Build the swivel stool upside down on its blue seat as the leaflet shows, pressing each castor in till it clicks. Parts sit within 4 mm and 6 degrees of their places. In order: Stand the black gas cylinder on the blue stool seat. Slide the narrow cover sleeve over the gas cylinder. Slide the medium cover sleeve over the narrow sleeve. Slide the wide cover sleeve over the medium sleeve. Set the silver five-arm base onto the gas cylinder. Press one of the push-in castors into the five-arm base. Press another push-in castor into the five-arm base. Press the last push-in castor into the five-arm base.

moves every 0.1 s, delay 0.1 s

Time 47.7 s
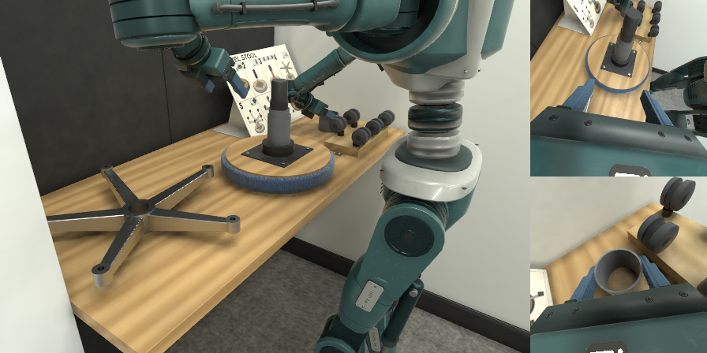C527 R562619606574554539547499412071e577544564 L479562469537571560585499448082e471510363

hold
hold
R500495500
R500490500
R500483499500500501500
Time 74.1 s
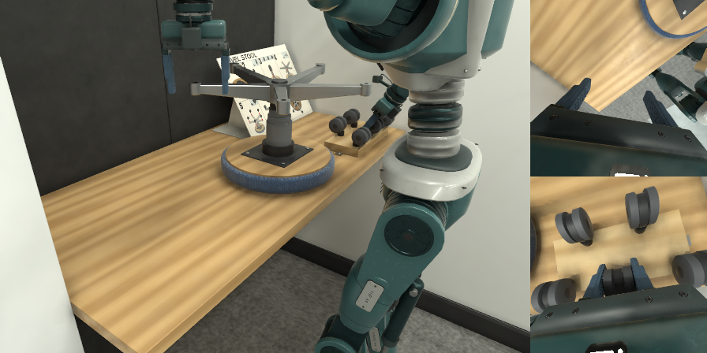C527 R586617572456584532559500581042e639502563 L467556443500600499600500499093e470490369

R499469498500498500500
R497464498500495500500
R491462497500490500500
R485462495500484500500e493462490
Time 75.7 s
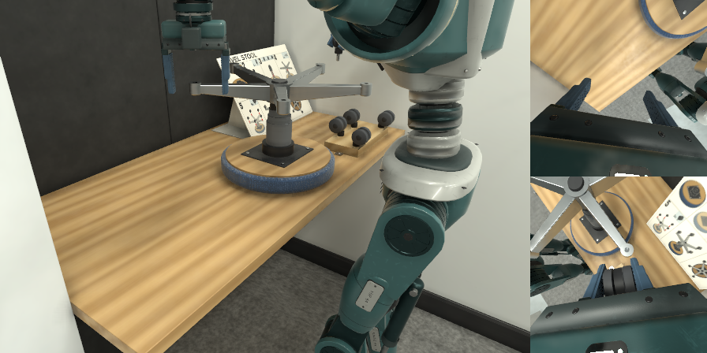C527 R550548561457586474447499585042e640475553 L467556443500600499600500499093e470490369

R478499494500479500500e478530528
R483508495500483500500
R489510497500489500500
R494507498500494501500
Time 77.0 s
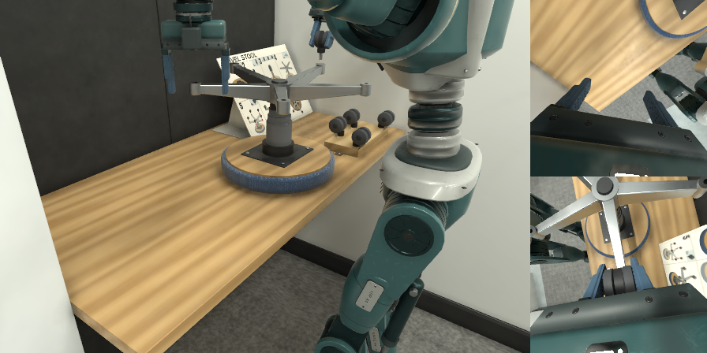C527 R539549558471586459419500559042e628489567 L467556443500600499600500499093e470490369

R500506500
R500506500
R500506500
R500508500
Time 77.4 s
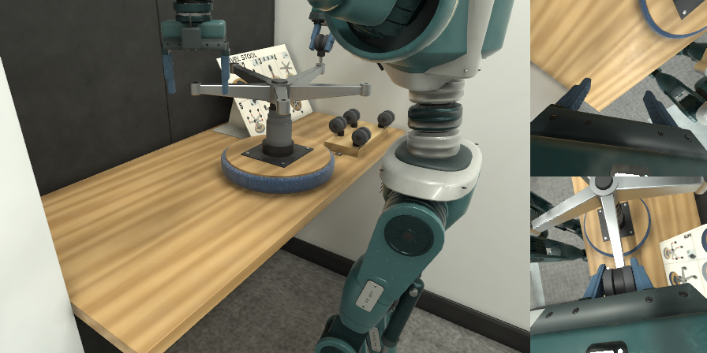C527 R539552558471587460418500558042e628490567 L467556443500600499600500499093e470490369

R500508500
R500505500
hold
hold
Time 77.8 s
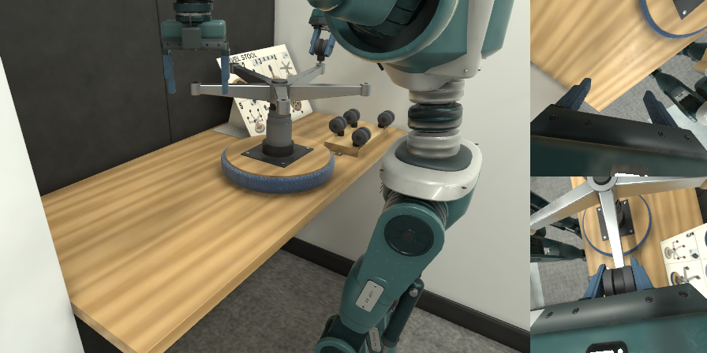C527 R539555558471587460419500558042e627491567 L467556443500600499600500499093e470490369

R500500500
R500501500
R500504500500501500500
R501508500499501501500
R502510502498500502500
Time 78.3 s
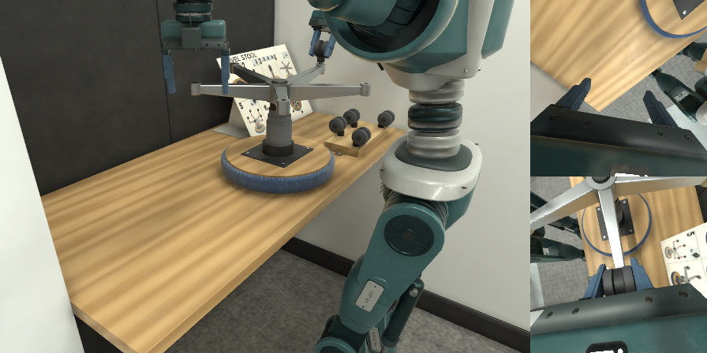C527 R539556558470587460419500559042e627491568 L467556443500600499600500499093e470490369

R503510504497500502500
R503511504497500502500
R502512502497500502500
R503512501
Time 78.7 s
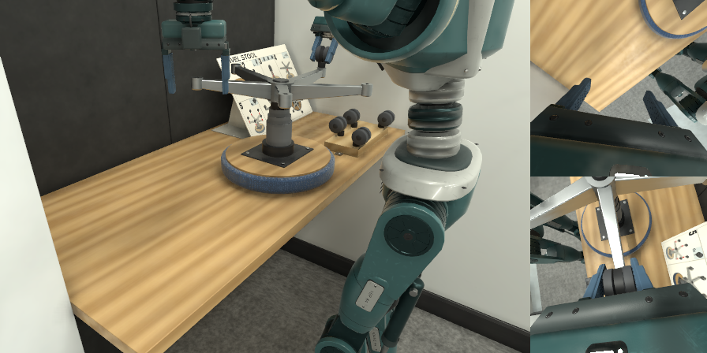C527 R540560560467584456419499559042e629497568 L467556443500600499600500499093e470490369

R503515501498500500500
R503516502
R502516501
hold
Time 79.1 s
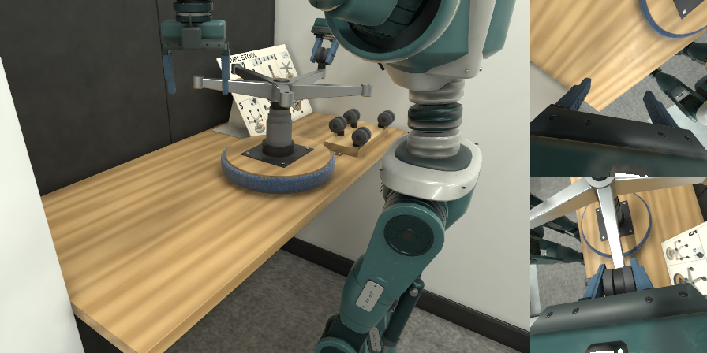C527 R541561561466583455419499559042e630499568 L467556442500600499600500499093e470490369

R502515500499500500500
hold
hold
R501510499500500499500e500498500
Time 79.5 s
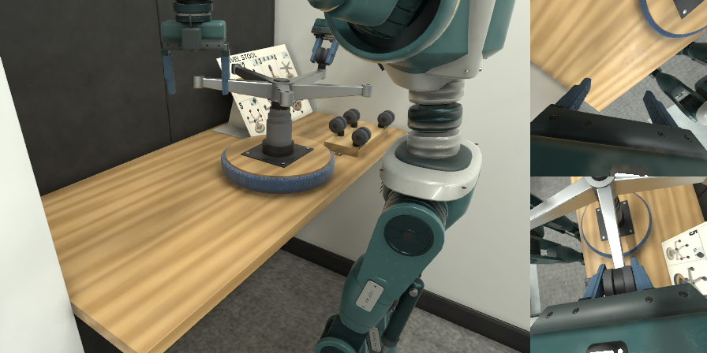C527 R541561561466583455419499559042e630500568 L467556442500600499600500499093e470490369

R500505498
R498499495502500498500
R497492493503500497500
R497489493503500497500
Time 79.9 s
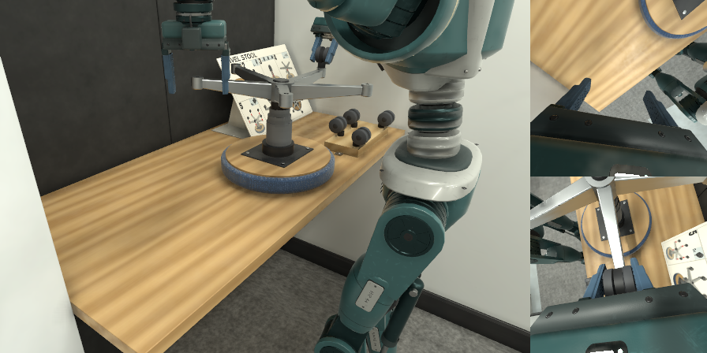C527 R540560560468584457419499559042e630498568 L467556443500600499600500499093e470490369

R497489495503500497500 L500500500
R498492497
R500493500
hold
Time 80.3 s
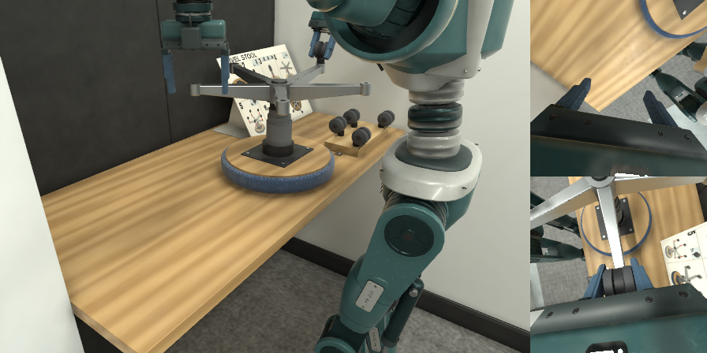C527 R539557558471587461419500559042e627492568 L467556443500600499600500499093e470490369

hold
hold
R501501500
R501504500499500501521
hold
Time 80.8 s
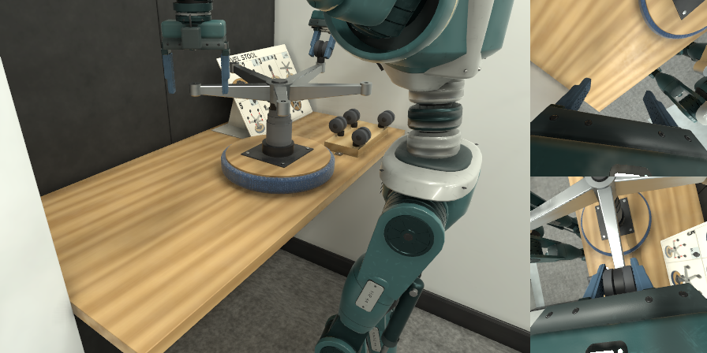C527 R539557558471587461419500559042e627492568 L467556443500600499600500499093e470490369

R500501500
hold
hold
hold
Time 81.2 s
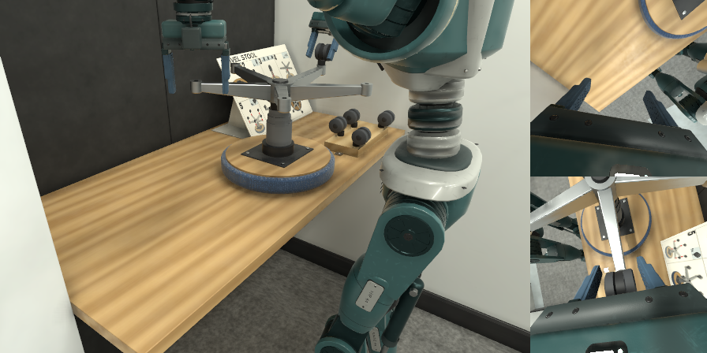C527 R539557558470587460419499559063e628493568 L467556443500600499600500499093e470490369

hold
hold
R501496502
R503491504
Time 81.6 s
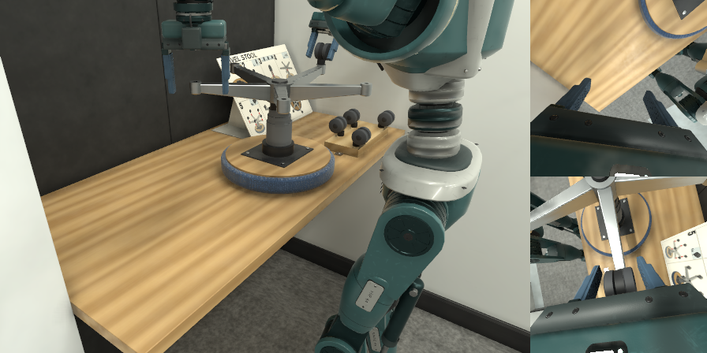C527 R539557558470587460419499559063e628493568 L467556443500600499600500499093e470490369

R506483508e505498497
R509476512e508495495
R513472515500501500500e509492493
R516475516500503499500e513488490
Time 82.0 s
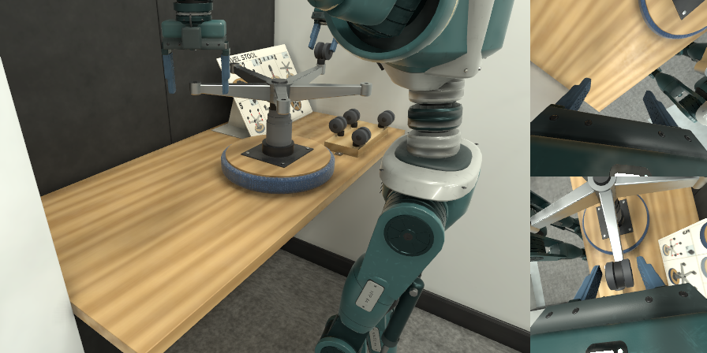C527 R542550562470587460419499559063e630492566 L467556443500600499600500499093e470490369

R521489516500509498500e514481486
R526506515500516497500
R533524515500523497500
R538537515500527496500
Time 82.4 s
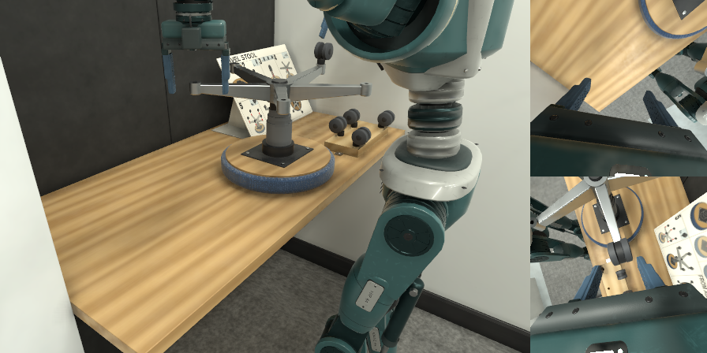C527 R551545569467588465429501570063e637484560 L467556443500600499600500499093e470490369

R540543515501529495500
R540546515501530495500e505482485
R541545515501530495500e500486491
R542545515501530495500e497492497
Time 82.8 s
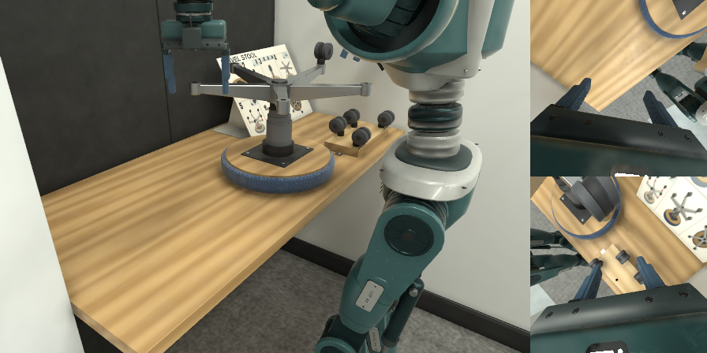C527 R568563576460590482466504594063e643475551 L467556443500600499600500499093e470490369

R542545515500530495500e496497502
R542544516500530495500e494503507
R542544515501530495500e492508512
R542544514501529495500e492513514
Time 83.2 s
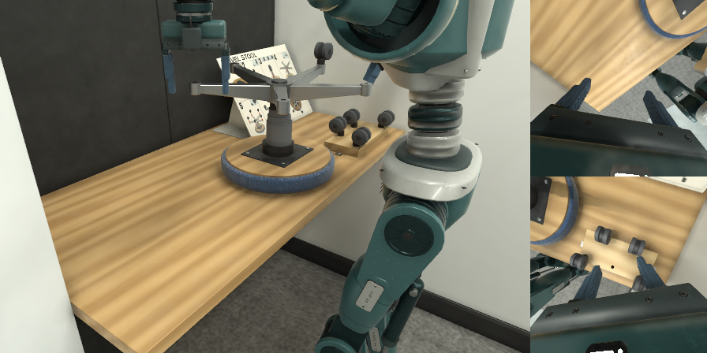C527 R586583583463593501513505599063e641474551 L467556443500600499600500499093e470490369

R539540513501526496500e494516514
R533533511501522496500e495515512
R523523507501516497500e494512510
R514514504500510498500
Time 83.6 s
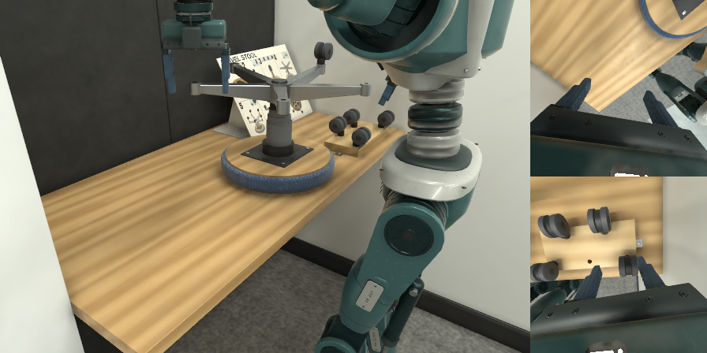C527 R602599589471595514548502588063e639481557 L467555443500600499600500499093e470490369

R507506502
R501501501500501500500
hold
hold
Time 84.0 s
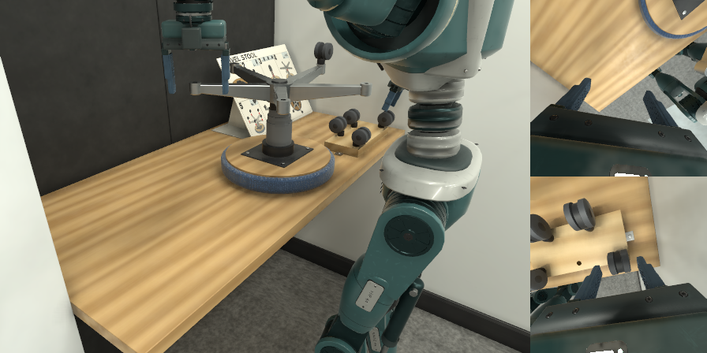C527 R607605590475595518559501581063e638483559 L467556443500600499600500499093e470490369

R499504501
R497510502
R495517503501500500500
R494522504
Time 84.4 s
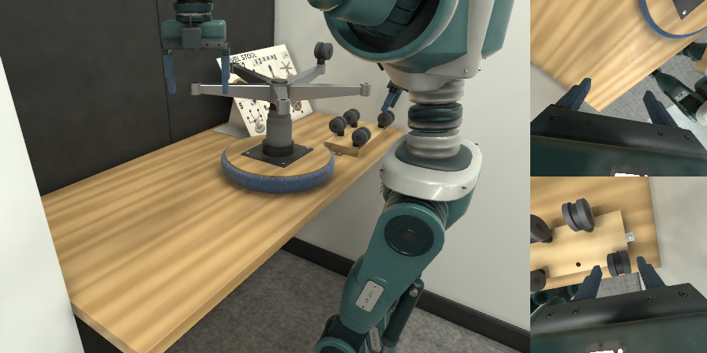C527 R606607591475595518559501581063e638485560 L467556443500600499600500499093e470490369

R493525505
R493524505
R495518504
R497511502
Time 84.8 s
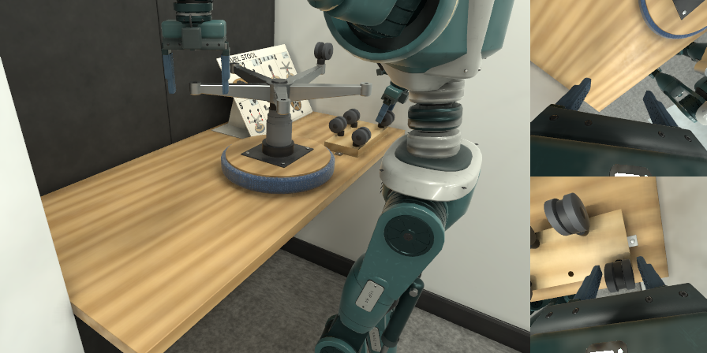C527 R603617593475595518559500581063e634494565 L467556443500600499600500499093e470490369

R499505501
R500502500
hold
R500500500500500500463
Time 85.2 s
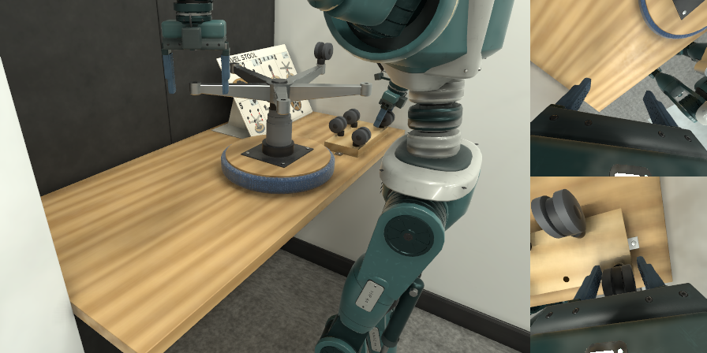C527 R602620593475595518559500581063e633497566 L467556443500600499600500499093e470490369

hold
hold
hold
hold
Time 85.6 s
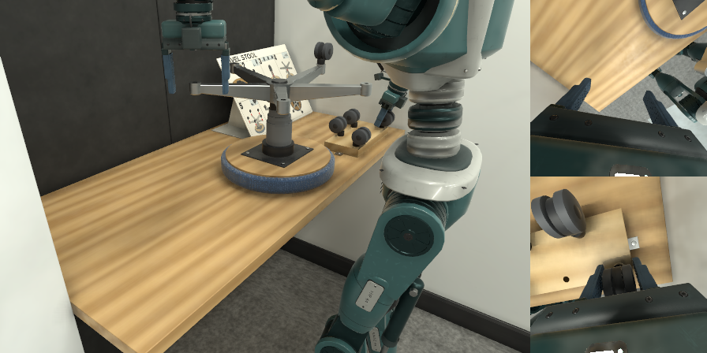C527 R602620593475595518559500581045e633497566 L467556443500600499600500499093e470490369

hold
hold
hold
R500496500
R501490500
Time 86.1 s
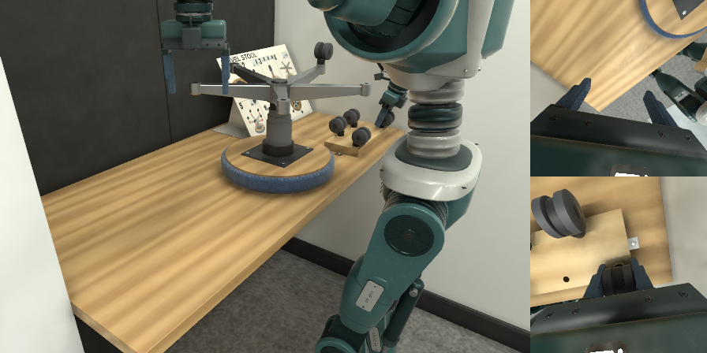C527 R602620593475595518559500581042e633497566 L467556443500600499600500499093e470490369

R501481499
R501474498500499500500
R499467497500497501500
R496463495500495503500
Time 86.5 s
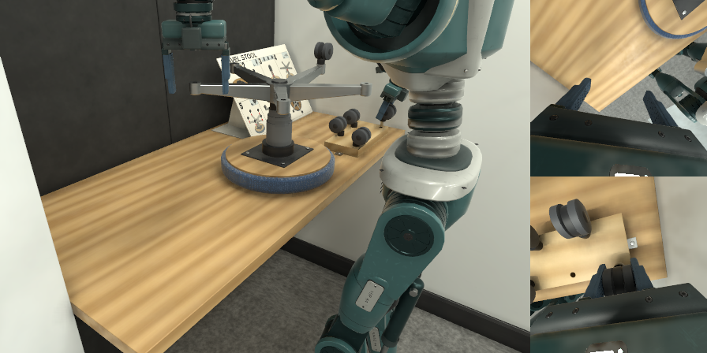C527 R603613593475595518558500581042e634490564 L467556443500600499600500499093e470490369

R491463490499491506500e523479476
R486464485498487508500e528486472
R480464480498483511500
R476462475498478514500
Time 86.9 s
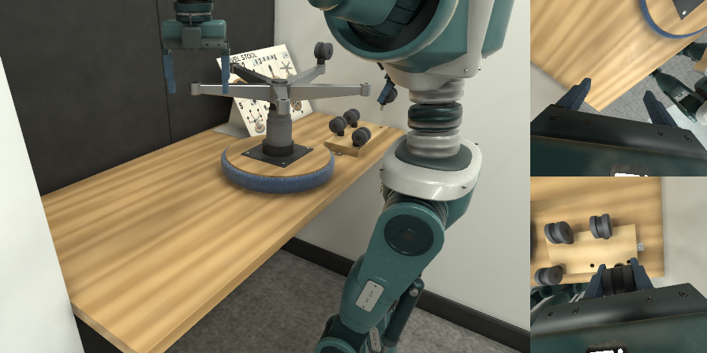C527 R599596589465593513547505588042e644480554 L467556443500600499600500499093e470490369

R474460472497476516500
R473459471497475517500
R473458471497474517500
R474457471498474517500e518523483
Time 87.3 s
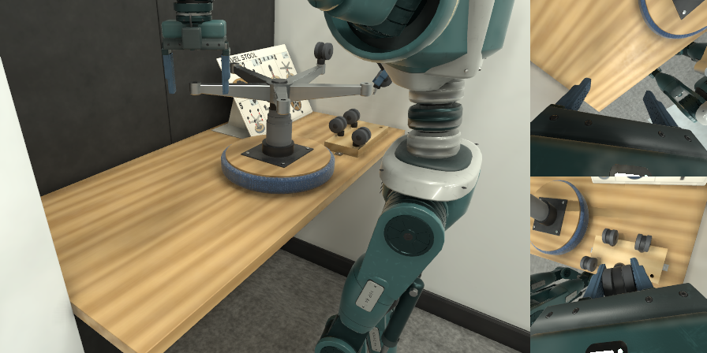C527 R588578576443582494511515598042e658484539 L467556443500600499600500499093e470490369

R473459469498475515500e512523491
R471463468497476512500e502513503
R466471467498479507500e493505514
R462480466499483501500e489503520
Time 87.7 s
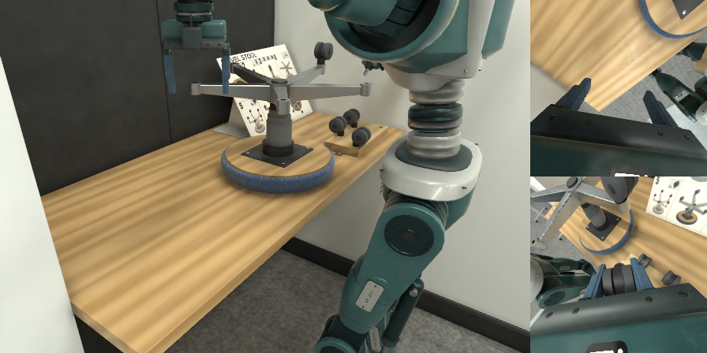C527 R576560562434567467469516594042e663491536 L467556443500600499600500499093e470490369

R459486464500486496500
R456490463500488493500
R455492463501489492500
R455493463501489492500
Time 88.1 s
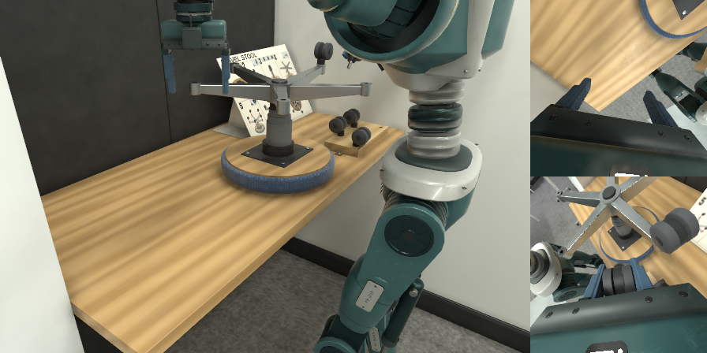C527 R558554546447570452449519584042e655493548 L467556443500600499600500499093e470490369

R455493463501489492500
R455492464501489492500
R456492463501489492500
R458492461501490493500
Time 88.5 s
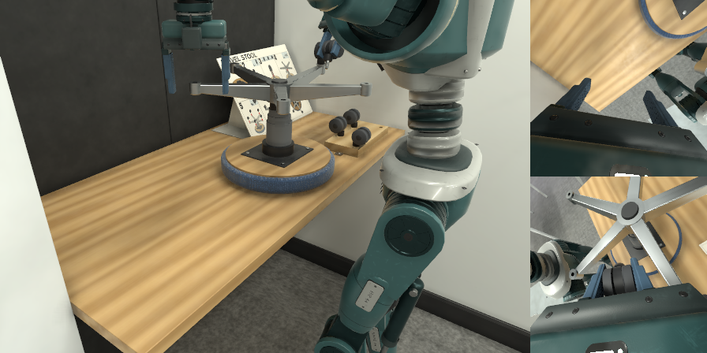C527 R539551529466577445437525574042e632508568 L467556443500600499600500499093e470490369

R464492457503491494500
R471492452505493496500e425516505
R478492448507494498500
R484493445509495500500
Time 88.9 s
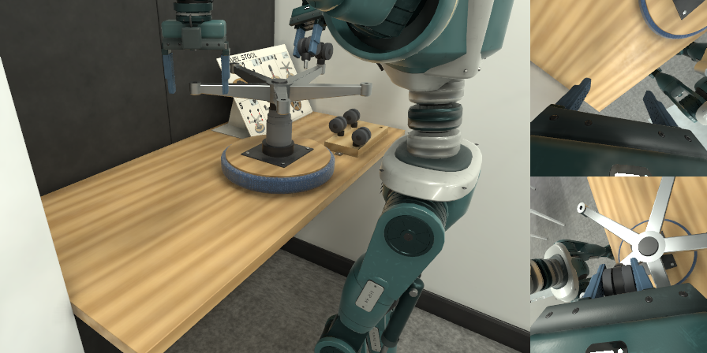C527 R523547510481582446430528566042e597523575 L467556443500600499600500499093e470490369

R487493444509496501500
R488492443509496501500
R488493444509496501500
R487494445509496501500e433479461
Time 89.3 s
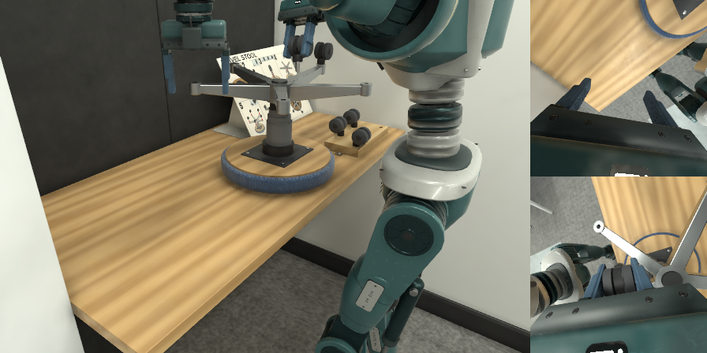C527 R517544486485589457425518564042e564521567 L467556443500600499600500499093e470490369

R487497449509496501500e442477458 Le501498499
R488503456510496501500
R488510466509497501500
R489515477507497501500
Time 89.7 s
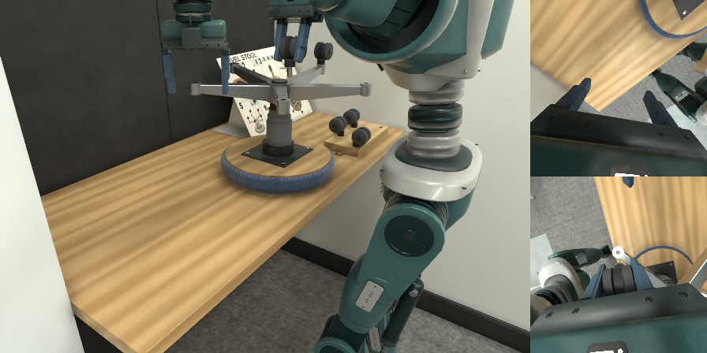C527 R511543463486594470421508561042e538512549 L467556443500600499600500499093e471489369

R492514487505497501500
R495509493503498501500
R497505497
R499502499501500500500
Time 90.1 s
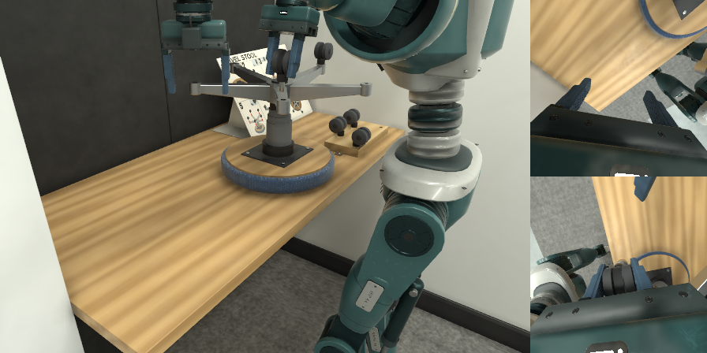C527 R507549456486596478419501559042e531511540 L467556443500600499600500499093e471489369

hold
hold
R502501502
R503504504
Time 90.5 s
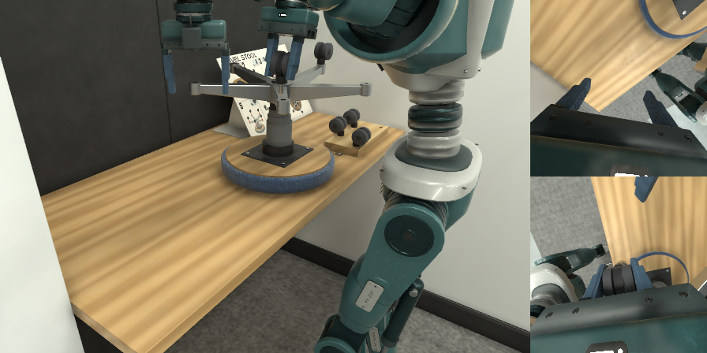C527 R507550456486597479419501559042e531511539 L467556443500600499600500499093e471489369

R504505505
R504505505
R502506504
R501507501
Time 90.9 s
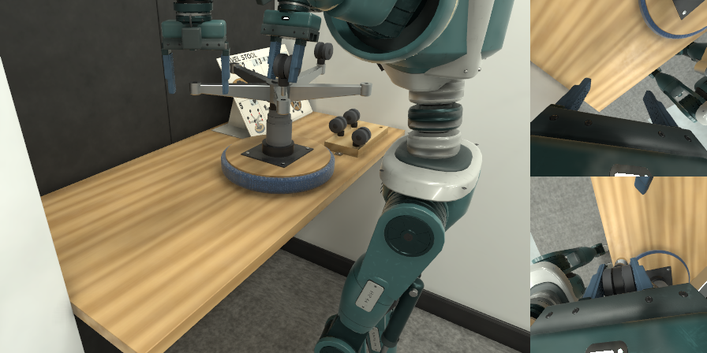C527 R509552458485597479419501559042e532513541 L467556443500600499600500499093e471489369

R500506500
R500506500
R500507500
R500508500
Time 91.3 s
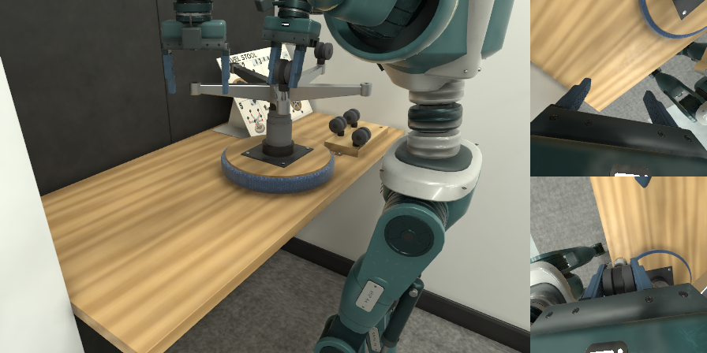C527 R509555458486597479419501559042e533514542 L467556443500600499600500499093e471489369

R500506500
hold
hold
hold
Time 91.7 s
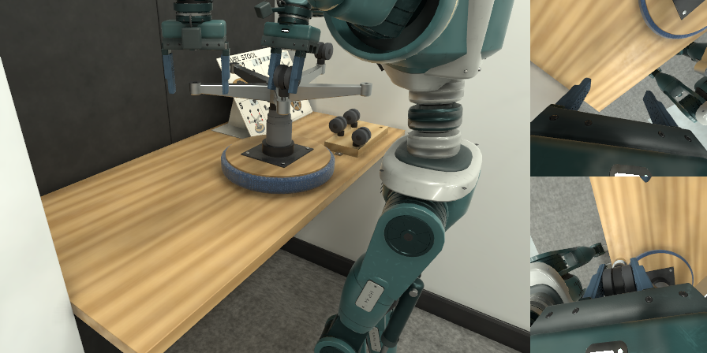C527 R509557458486597479419501559042e533516542 L467556443500600499600500499093e471489369

R500504499500499500500
R500508499501499500500
R500511497502500500500
R501512495503500500500
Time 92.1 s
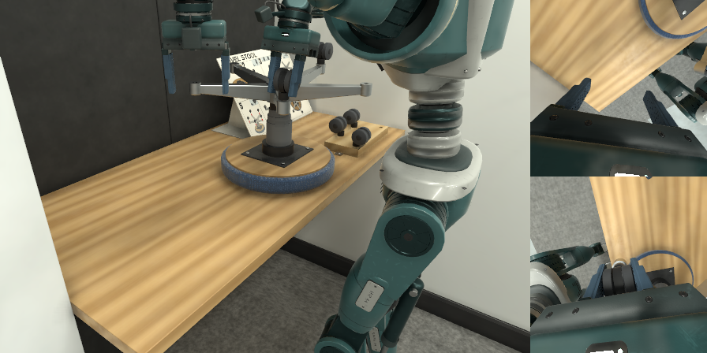C527 R509559458486597480418500558042e533517541 L467556443500600499600500499093e471489369

R501512495504500500500
R500512496503500499500
R500513497502500499500
R500515497502500499500
